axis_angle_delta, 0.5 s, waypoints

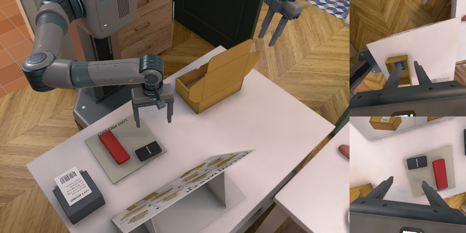R 673 -255 109, -1 1 -100, -53 -85 0, 101. L 758 245 256, -3 -21 -98, 99 -16 0, 45. Base. Camera 1186 -677 1021, -42 43 -80, 69 72 3

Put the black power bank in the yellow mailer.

right position: 3.9 -6.5 -1.2; rotation: -0.01 -0.03 1.00 20.1
left position: 0.0 0.0 0.0
base: 0.0 0.0 0.0
